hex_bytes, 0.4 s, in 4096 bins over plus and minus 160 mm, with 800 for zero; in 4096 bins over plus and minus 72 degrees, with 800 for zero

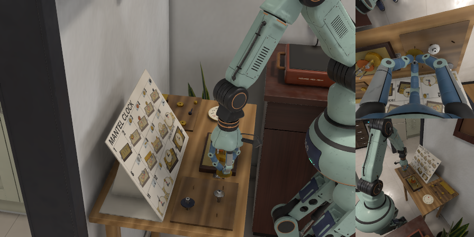R 142 922 1131, -1 100 -1, -79 -1 -62, 6, tips 0 -12 146, 10 5 146, -10 5 146. Base. Camera 1816, 0 55 83, 100 0 0

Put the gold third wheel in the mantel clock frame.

5D468C5168028088DDFFF800800800800800800800800800800800800
